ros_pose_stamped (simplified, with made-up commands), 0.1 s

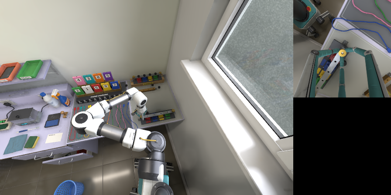R 169 -484 69, 0 0 -100, 34 -94 0, 22, tips 0 -16 199, 15 9 199, -16 8 200. Base. Head -84 56. Camera 83 -78 997, 6 -55 -83, -99 -11 0
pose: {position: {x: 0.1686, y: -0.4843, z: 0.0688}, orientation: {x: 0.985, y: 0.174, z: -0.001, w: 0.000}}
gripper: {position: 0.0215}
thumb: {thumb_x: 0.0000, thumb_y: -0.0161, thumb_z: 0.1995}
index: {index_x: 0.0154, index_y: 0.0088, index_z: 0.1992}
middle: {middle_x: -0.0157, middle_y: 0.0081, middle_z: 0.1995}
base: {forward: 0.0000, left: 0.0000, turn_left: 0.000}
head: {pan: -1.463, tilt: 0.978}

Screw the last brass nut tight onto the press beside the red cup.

pose: {position: {x: 0.1688, y: -0.4853, z: 0.0686}, orientation: {x: 0.986, y: -0.169, z: 0.003, w: 0.000}}
gripper: {position: 0.0065}
thumb: {thumb_x: 0.0000, thumb_y: -0.0041, thumb_z: 0.1954}
index: {index_x: 0.0004, index_y: 0.0009, index_z: 0.1943}
middle: {middle_x: -0.0009, middle_y: -0.0006, middle_z: 0.1937}
head: {pan: -1.461, tilt: 0.978}
